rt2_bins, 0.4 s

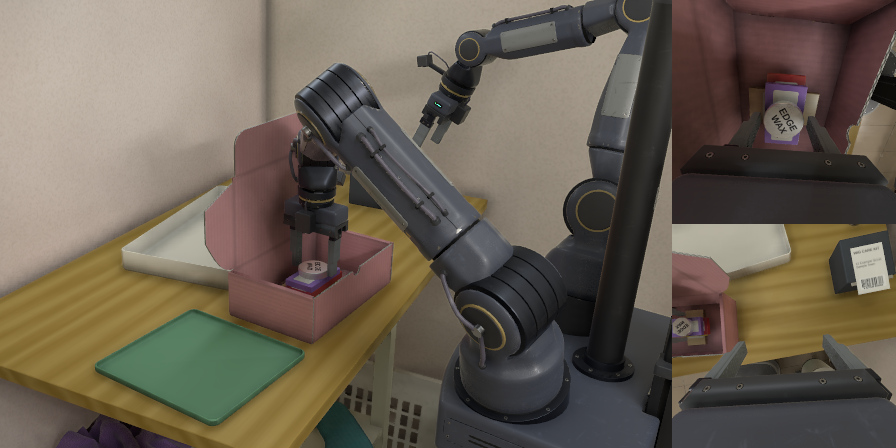R 451 -320 1081, 40 2 -91, 5 -100 0, 110. L 504 -4 909, 0 1 -100, -100 -4 0, 67. Base. Camera -207 1039 1504, 50 -78 -38, -83 -55 4

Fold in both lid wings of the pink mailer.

0 145 144 133 128 139 174 93 126 141 162 128 128 128 179 128 128 128
